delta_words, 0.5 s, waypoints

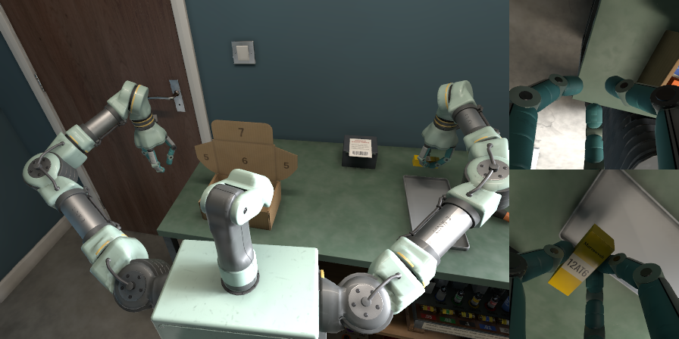R 493 643 813, 2 99 14, -12 14 -98, 17, tips 0 -31 147, 5 8 146, -9 6 144. L -345 586 825, 5 100 7, 83 -8 55, 26, tips 0 21 146, 18 -11 147, -18 -10 147. Base. Camera 1580, -5 61 79, 100 9 0

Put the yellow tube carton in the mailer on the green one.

R left 196 up 6 near 58 cw 4 close 15t500511497i494489495m504495497 L right 0 close 1t500500500i500500500m500500500 B500500500
